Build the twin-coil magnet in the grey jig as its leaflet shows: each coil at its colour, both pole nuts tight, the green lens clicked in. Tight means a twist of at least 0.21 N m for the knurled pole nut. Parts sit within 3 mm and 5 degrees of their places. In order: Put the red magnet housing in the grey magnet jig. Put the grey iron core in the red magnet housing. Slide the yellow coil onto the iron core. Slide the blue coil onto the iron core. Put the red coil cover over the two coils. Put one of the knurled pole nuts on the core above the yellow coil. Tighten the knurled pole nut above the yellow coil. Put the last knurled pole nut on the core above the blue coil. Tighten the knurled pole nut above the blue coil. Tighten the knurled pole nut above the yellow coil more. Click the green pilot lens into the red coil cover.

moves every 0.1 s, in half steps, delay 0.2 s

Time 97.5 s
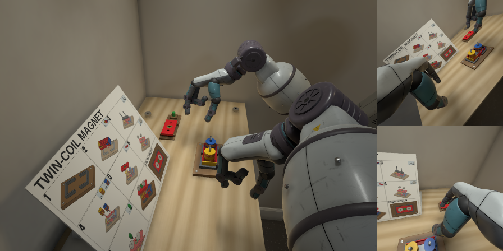C533 R504605441481593469414500551039t521517653i521599655m509554592e630622442 L531606351500600500590500457029t522476654i522408655m509446592e538557225

R409522578542452485500
R427562563536458491500
R453592539525470497500
R472596523516484500500
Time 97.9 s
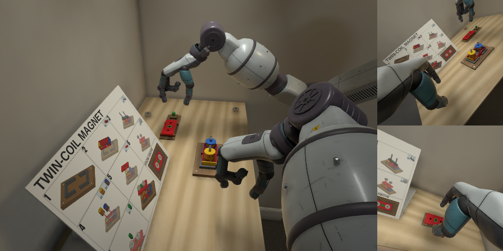C533 R486609459500600493402502519039t521517653i521599655m509555592e614604457 L531606351500600500590500457029t522476654i522408655m509446592e538558225

R488584509508492502500
R496564500
R499542497
R501524498
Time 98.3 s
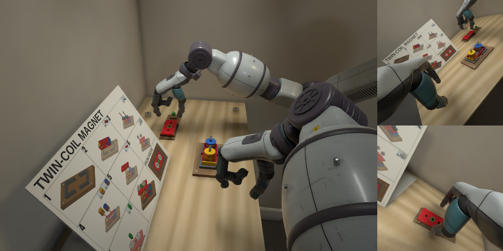C533 R482625463501600500401501511039t521517653i521599655m509555592e615606456 L531605351500600500590500457029t522476654i522408655m509446592e538557225

R500508500
R501504498502500501500
hold
hold
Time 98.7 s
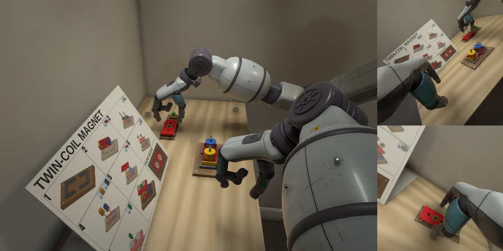C533 R482628463500600500401500511039t521517653i521599655m509555592e616607455 L531606351500600500590500457029t522476654i522408655m509446592e538557225

R500510500
R502518501
R502526501
R499526502
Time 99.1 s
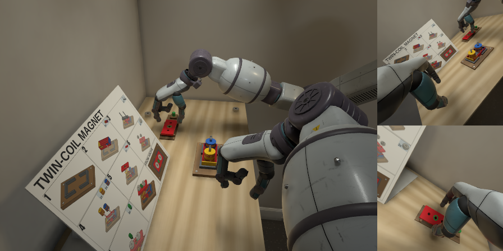C533 R482630462500600501401500511039t521517653i521599655m509555592e617607455 L531606351500600500590500457029t522476654i522408655m509446592e539557225

R500526500
R500522500
R500516500
R500512500t500502500i500498500
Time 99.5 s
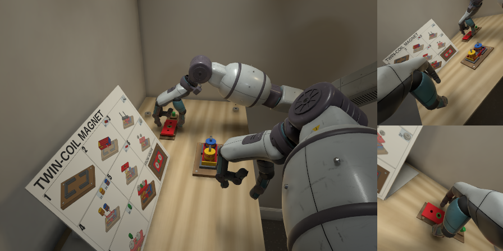C533 R482636463500600501401500511039t521517653i521599655m509555592e618609454 L531606351500600500590500457029t522476654i522408655m509446592e538557225

R500508500
Rt501507500i501494500m500500499
R500502500t500500501i500499500m500500501
Rt500505500i500495500m500500499
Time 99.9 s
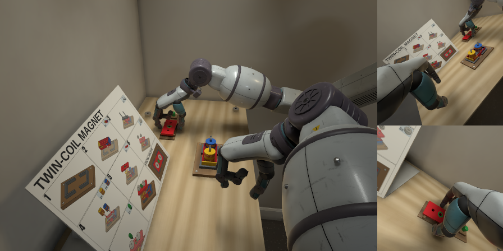C533 R482637463500600501401500511036t521519653i522597655m509555592e618609453 L531606351500600500590500457029t522476654i522408655m509446592e538557225

Rt500499500i500501500m500500501
Ri500501500
Rt500501500i500498500
Rt500504500i500495500
hold
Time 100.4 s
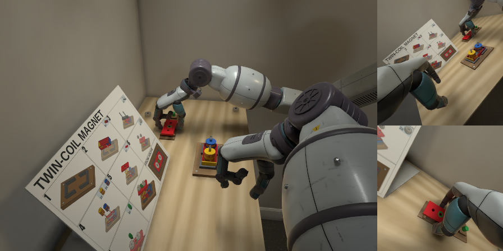C533 R482637462500600501401500511033t521521653i522595655m509554593e618609453 L531606351500600500590500457029t522476654i522408655m509446592e538557225

Rt500504500i501495500
Rt500504500i501495500
Rt500502500i500497500
Rt500507499i500493499m500500497
Rt501512498i501488498m500499496
Rt501514497i502487497
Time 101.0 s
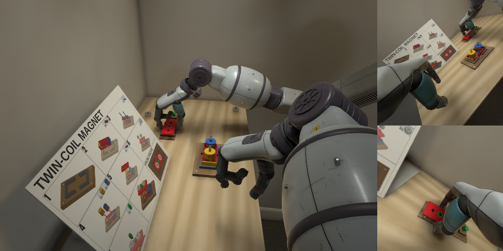C533 R482637462500600501401500511027t522525653i522590655m509555592e618609453 L531606351500600500590500457029t522476654i522408655m509446592e538557225

Rt501515497i502485497m500500496
Rm500500496
Rm500500496
Rm500500496
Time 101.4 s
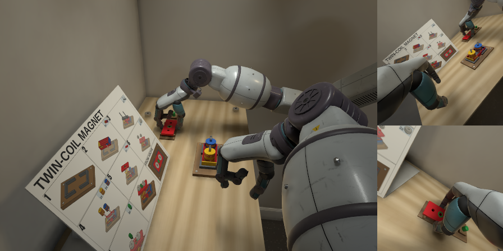C533 R482637463500600501401500511025t522526653i522589655m509554587e618609453 L531606351500600500590500457029t522476654i522408655m509446592e538557225

R500498500
R500490500m500500496
R501478498
R506456494m500501497
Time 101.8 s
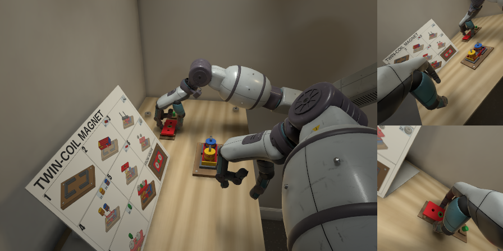C533 R482637462500600501401500511025t522526653i522589655m509554583e618609453 L531606351500600500590500457029t522476654i522408655m509446592e538558225

R514436485
R532426463
R548430440m500501499
R563444423
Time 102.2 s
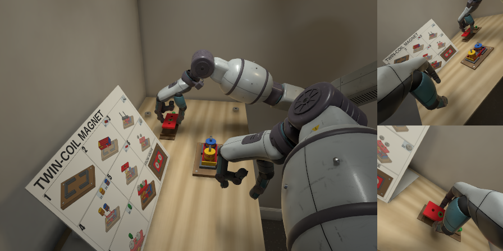C533 R485625459500600501401500511025t522526653i522589655m509555580e619608455 L531606351500600500590500457029t522476654i522408655m509446592e538557225

R570458416
R573472413
R574480412
R574490412
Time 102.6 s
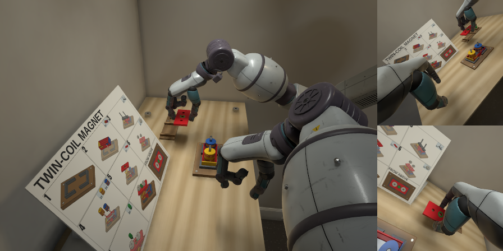C533 R499615442499600501401499511026t522526653i522589655m509556579e626612454 L531606351500600500590500457029t522476654i522408655m509446592e539557225

R573496411497500498500e537532473
R565504420e534532471
R554510434
R535520458
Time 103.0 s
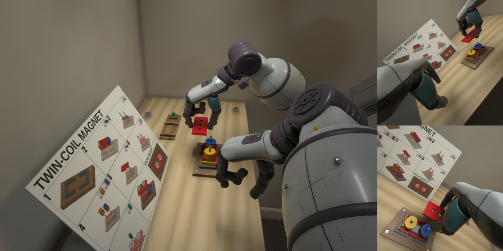C533 R514614424499600500401499512026t522526653i522589655m509556579e635618450 L531606351500600500590500457029t522476654i522408655m509446592e539557225

R519524476
R506522490
R502516497
hold
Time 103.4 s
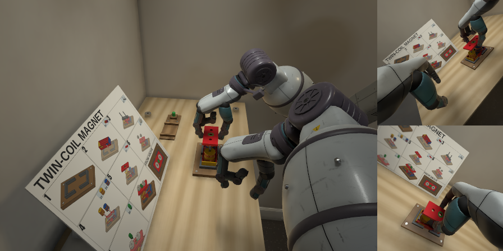C533 R519618418500600500401500511026t522526653i522589655m509556579e639621447 L531606351500600500590500457029t522476654i522408655m509446592e538558225

R500502500
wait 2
R500502500
R500506500502498501500
R500510500
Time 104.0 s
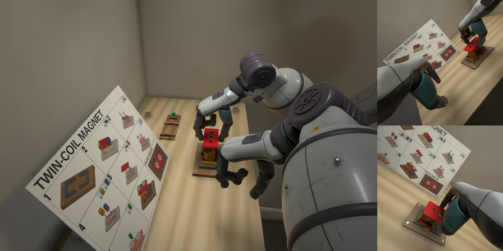C533 R519619418500600500401500511026t522526653i522589655m509556579e639622447 L531606351500600500590500457029t522476654i522408655m509446592e538557225

R500508500
R500504500
R500504500
R500506500
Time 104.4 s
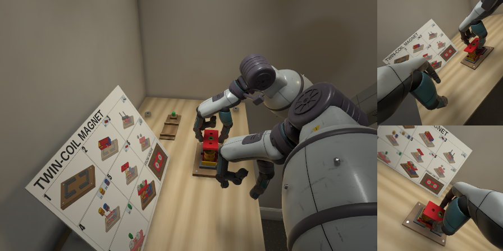C533 R519620418500600500401500510026t522526653i522589655m509556579e640622447 L531606351500600500590500457029t522476654i522408655m509446592e538558225

R500506500
R500504500
R500504500
R500504500
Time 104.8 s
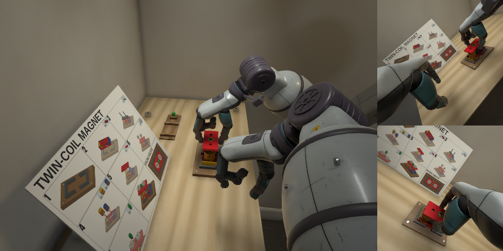C533 R519621418499600500401499510026t522526653i522589655m509556579e641622447 L531606351500600500590500457029t522476654i522408655m509446592e538558225

hold
hold
hold
R500506500
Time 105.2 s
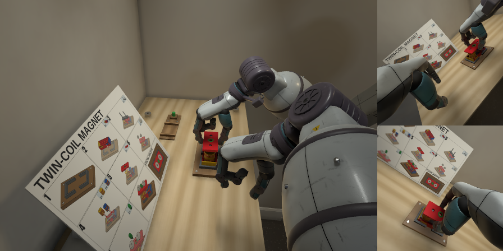C533 R519622418499600500401499510026t522526653i522589655m509556579e641622447 L531606351500600500590500457029t522476654i522408655m509446592e538557225

R500510500
R500514500
R500512500
R500510500
R500506500
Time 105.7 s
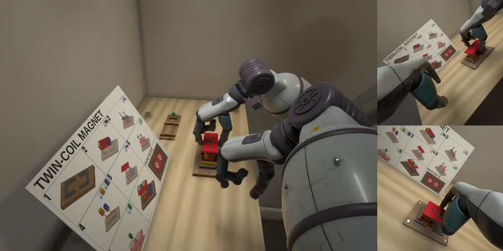C533 R519624418500600500401500510026t522526653i522589655m509556579e642623447 L531606351500600500590500457029t522476654i522408655m509446592e538558225

R500506500
Rt501511498i501489498
Rt500504500i500496500
Rt500499500i500501500
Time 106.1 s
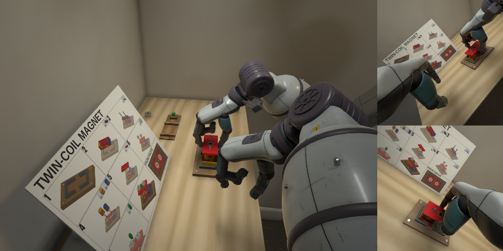C533 R519626418500600500401500510026t522526653i522589655m509556579e643623446 L531606351500600500590500457029t522476654i522408655m509446592e538558225

hold
Rt500499500
Ri500501500
Rt500497500i499503500
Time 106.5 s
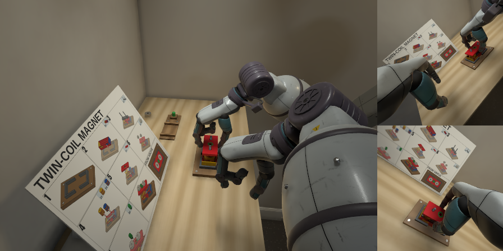C533 R519626418499600500401499510029t521524653i522591655m509556579e643623446 L531606351500600500590500457029t522476654i522408655m509446592e538557225

Rt500493500i499508500m500499504
Rt500494500m500500507
Rt500497500i500504500m500500507
Rm500500507
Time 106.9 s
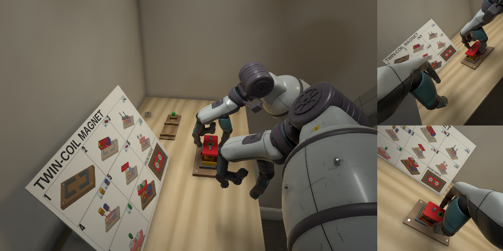C533 R519626418499600500401499510037t521518653i521597655m509555583e643623446 L531606351500600500590500457029t522476654i522408655m509446592e538557225

Rm500499506
Rm500499505
R500498500m500500503
R500492500
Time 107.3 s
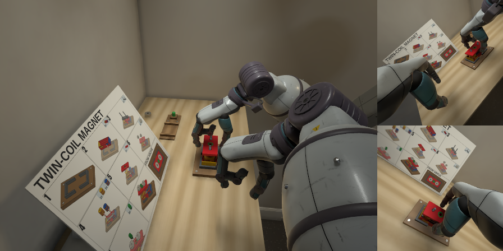C533 R519626418499600500401499510038t521518653i521598655m509554591e643623446 L531606351500600500590500457029t522476654i522408655m509446592e538558225

R500482500m500500501
R500472500
R500462500
R500456500
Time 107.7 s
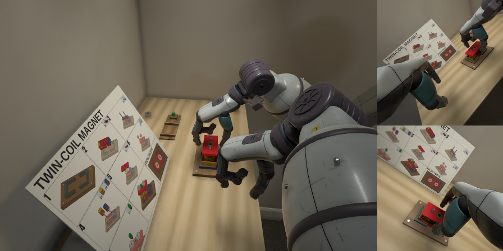C533 R519622418499600500401499510038t521518653i521598655m509554593e642622447 L531606351500600500590500457029t522476654i522408655m509446592e538558225

R500458500
R500464500
R500480500
hold
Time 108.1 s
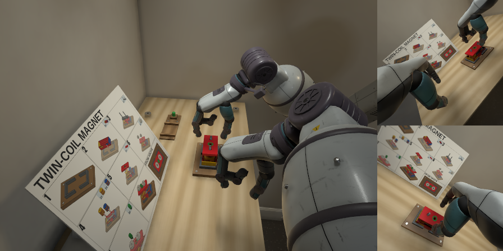C533 R519614418499600500401499510038t521518653i521598655m509554593e637620448 L531606351500600500590500457029t522476654i522408655m509446592e538557225

hold
R504502512t500502500i500498500
R512502531t500505500i500495500
R522504556500502500500i500495500
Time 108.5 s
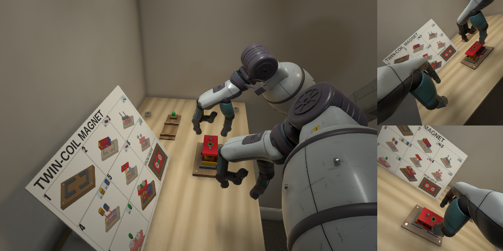C533 R520613419499600500401499510037t521518653i521598655m509554593e637620449 L531606351500600500590500457029t522476654i522408655m509446592e538558225

R532508578499504502500t500504500i501494500
R544512601500506500500t500504500
R549512616500508500500t500501500
R549510623500512500500t501506499i501493499m500500498
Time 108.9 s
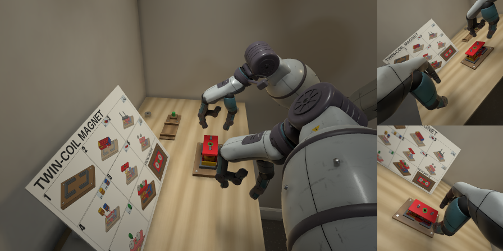C533 R526615434499600500401499513029t521524653i522591655m509554593e648618456 L531606351500600500590500457029t522476654i522408655m509446592e539558225

R551514624500514500500t500501500i500499500m499500500
R551514624500514500500
R551516624501516498500i499503500e566482521
R551516624501516498500m500500501e559484515
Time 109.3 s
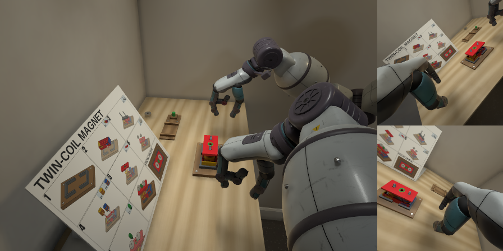C533 R537617461499600499402499522025t522526653i523589655m508554592e665613463 L531606351500600500590500457029t522476654i522408655m509446592e539558225

R549520623501518498500
R549522621501518498500
R547528615501518498500
R541528599503516499500
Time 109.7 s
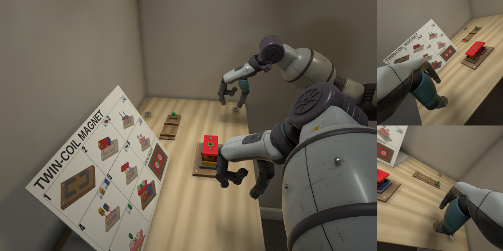C533 R547621487500600499406500534026t521525653i522590655m508554593e677610466 L531605351500600500590500457029t522476654i522408655m509446592e539557225

R531530580502512501500
R523532551500508500500
R513530529501506498500
R504522509
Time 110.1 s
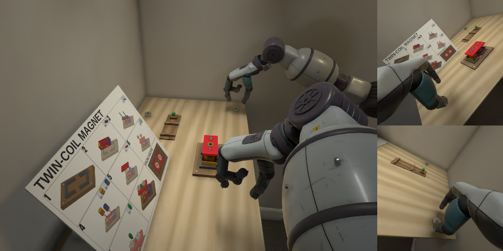C533 R554628504500600499409500542026t521525653i522590655m508554593e683608466 L531606351500600500590500457029t522476654i522408655m509446592e538558225

R499514502
R500508500
hold
R500500500
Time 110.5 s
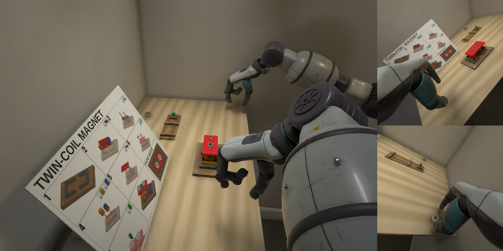C533 R555631506500600499410501543026t521525653i522590655m508554593e684609466 L531606351500600500590500457029t522476654i522408655m509446592e538558225

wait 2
R500508500
R500516500
R500522500
R500522500
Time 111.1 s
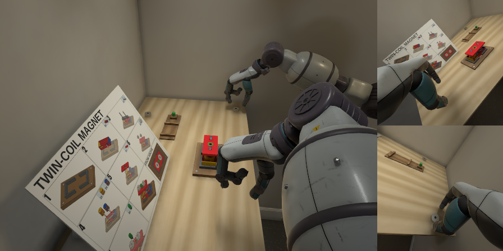C533 R555632506501600500410501543026t521525653i522590655m508554593e684609465 L531606351500600500590500457029t522476654i522408655m509446592e538558225

R500522500
R500520500
R500516500
R500512500t500502500i500499500
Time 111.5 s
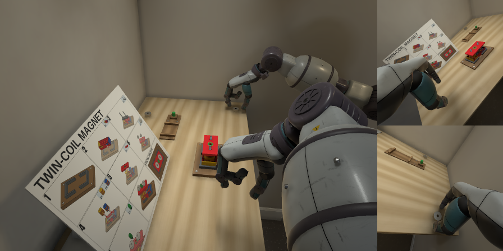C533 R555637506501600500410501543026t521525653i522590655m508554593e684611464 L531606351500600500590500457029t522476654i522408655m509446592e538558225

hold
R500504500t500506499i500495499m500500498
Rt500502500i500498500m501500500
Rt500504500i500497500m500500499
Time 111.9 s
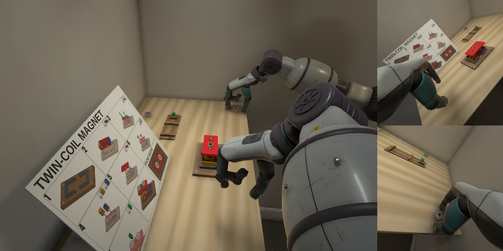C533 R555639506500600500410501543024t522527653i522589654m508554593e685611463 L531606351500600500590500457029t522476654i522408655m509446592e538558225

Rt500499501i500501501m500500501
Rt500502500i500498500
Rt500501500i500499500
Rt500505500i501495500
Rt500505500
Ri500495500
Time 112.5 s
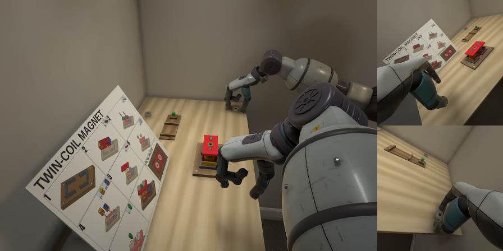C533 R555639506500600500410501543018t522532653i523585655m509554593e685611463 L531606351500600500590500457029t522476654i522408655m509446592e538558225

Rt500501500i500499500
Rt500504499i500496499m500500499
Rt500508498i501492498m500499496
Rt500509498i501491498
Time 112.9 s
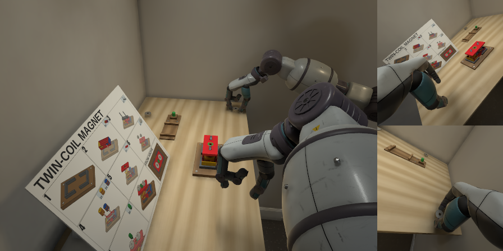C533 R555639506500600500410501543013t522535653i523582655m509554593e685611463 L531606351500600500590500457029t522476654i522408655m509446592e538558225

Rm500500496
Rt500509498i501491498m500500496
Rm500500496
Rt501510498m500500496
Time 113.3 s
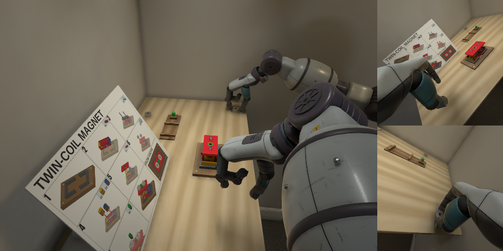C533 R555639506500600500410501543011t522536653i523581654m509554587e685611463 L531606351500600500590500457029t522476654i522408655m509446592e538558225

hold
R500498500m500500496
R500490500
R499476497m500500497
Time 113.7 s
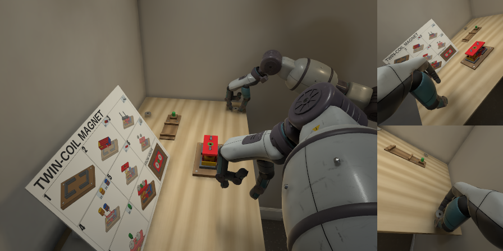C533 R555639506500600500410501543011t522536653i523581655m509554583e685611463 L531606351500600500590500457029t522476654i522408655m509446592e538558225

R496452488500496500500i501490498m500501498
R489434475500488500500
R478426447500476500500
R470432421500466500500m500501499e476480525
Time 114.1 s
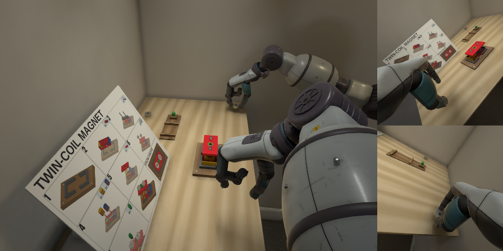C533 R554630503500600500408500540011t522536653i523581655m509555580e684609466 L531606351500600500590500457029t522476654i522408655m509446592e538558225

R463444403500458500500e468484523
R458456395498454499500e462486521
R456466391498452499500t500508498i501491498e455488520
R457472390497452501500e450492514
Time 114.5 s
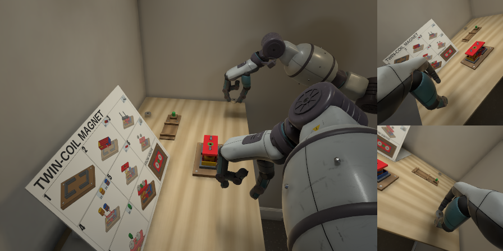C533 R547618484500600501401500513011t522536653i523581655m509556579e678605471 L531606351500600500590500457029t522476654i522408655m509446592e538558225

R458478388497450501500e443496510
R456480387497450501500e434498505
R456486387497450501500e427502498
R454490386497450501500e421504492
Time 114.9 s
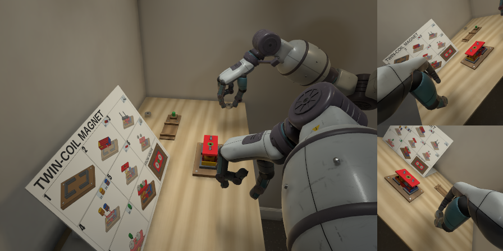C533 R538613461500600501403501477012t521536653i523581655m509556579e666603474 L531606351500600500590500457029t522476654i522408655m509446592e538558225

R454494386498450499500e415508486
R454494386498450499500e410508478
R454498386497450501500e409510473
R455502389497452501500e409508469
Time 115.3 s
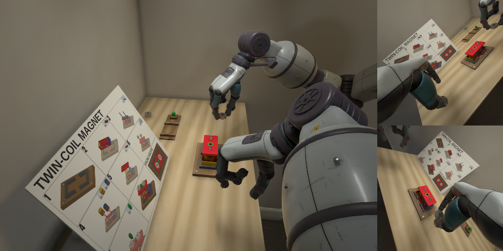C533 R529611437501600501417501444012t521536653i523581655m509556579e648604471 L531606351500600500590500457029t522476654i522408655m509446592e538558225

R461508399498456499500e416508465
R466508414497462501500
R478516440497474501500
R487522467497486501500
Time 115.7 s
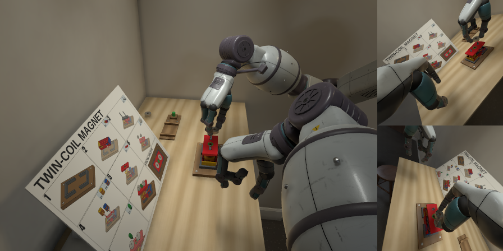C533 R520612416501600501439501421012t521536653i523581655m509556579e631606464 L531606351500600500590500457029t522476654i522408655m509446592e538557225

R495518485500494500500
R498512496
hold
R500502500
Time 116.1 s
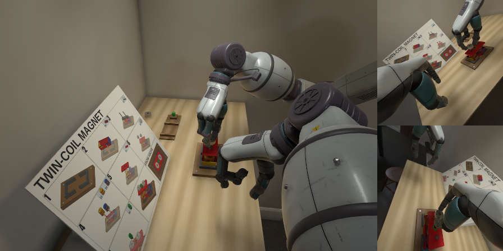C533 R519616412501600501444501417012t521536653i523581655m509556579e628607462 L531606351500600500590500457029t522476654i522408655m509446592e538557225

hold
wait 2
R502500501499500502500
R502502501
R502506501
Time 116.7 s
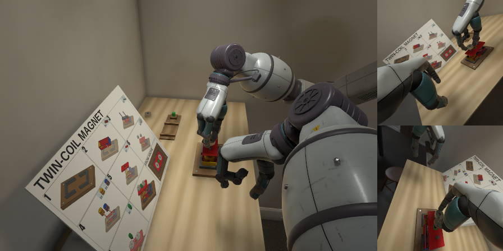C533 R519616411500600500444501417012t521536653i523581655m509556579e628607462 L531606351500600500590500457029t522476654i522408655m509446592e538557225

R500508500
R500508500
R500506500
R500506500
